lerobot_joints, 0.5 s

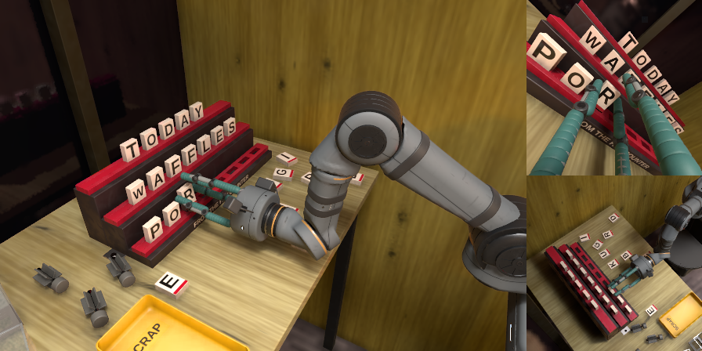R joints -20 5 50 124 46 -101 120, 797 131 87, 100 0 0, 0 -1 100, 43. Torso joints 576. Base. Camera 323 637 571, 41 -72 -55, -87 -50 0
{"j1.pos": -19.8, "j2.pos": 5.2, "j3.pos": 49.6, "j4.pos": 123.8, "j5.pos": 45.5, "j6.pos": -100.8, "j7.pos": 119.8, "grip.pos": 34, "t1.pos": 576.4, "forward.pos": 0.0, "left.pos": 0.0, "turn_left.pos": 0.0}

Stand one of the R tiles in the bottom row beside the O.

{"j1.pos": -20.3, "j2.pos": 5.8, "j3.pos": 52.0, "j4.pos": 124.2, "j5.pos": 47.2, "j6.pos": -104.6, "j7.pos": 122.3, "grip.pos": 32, "t1.pos": 576.4, "forward.pos": -0.1, "left.pos": 0.0, "turn_left.pos": 0.0}
